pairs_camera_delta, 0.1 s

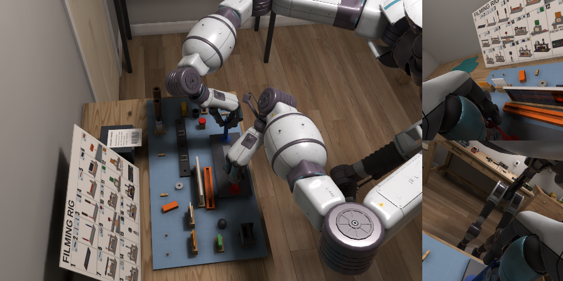R 48 -63 1373, 7 60 80, 100 -8 -3, 4, tips 22 47 153, 34 71 155, 9 70 154. L 80 99 1248, -7 66 75, 63 -55 54, 4, tips 21 -46 153, 34 -70 154, 9 -70 154. Base. Camera 1167, 1 -61 -79

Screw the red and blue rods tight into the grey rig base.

R: position x=+1 y=-2 z=+0 rotation rx=-0.4 ry=+15.5 rz=+20.3 grip=-4 thumb thumb_x=+1 thumb_y=+12 thumb_z=-4 index index_x=-1 index_y=-6 index_z=-2 middle middle_x=+0 middle_y=-4 middle_z=-2 | L: position x=+1 y=+1 z=-2 rotation rx=+0.1 ry=+15.6 rz=+20.2 grip=-4 thumb thumb_x=+1 thumb_y=-6 thumb_z=-2 index index_x=-1 index_y=+3 index_z=-1 middle middle_x=+0 middle_y=+4 middle_z=-2
